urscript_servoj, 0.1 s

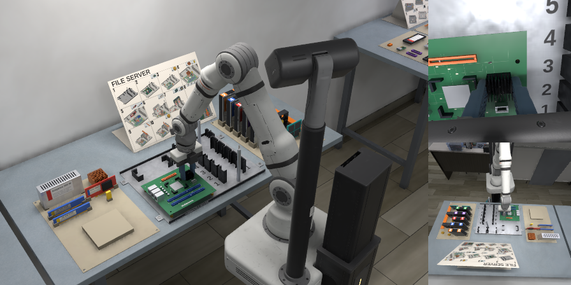R joints -5 27 122 0 31 12, 495 35 40, 0 0 -100, -13 -99 0, 32. Torso joints 508. Base. Camera -563 944 1208, 57 -57 -59, -71 -70 -1
servoj([-0.0803, 0.4751, 2.1354, 0.0012, 0.5325, 0.2075])
rq_move(182)
set_torso([0.508])
set_base([0.000, 0.000, 0.0000])

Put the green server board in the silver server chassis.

servoj([-0.0746, 0.4810, 2.1324, 0.0196, 0.5315, 0.1818])
rq_move(255)
set_base([0.000, 0.000, 0.0001])
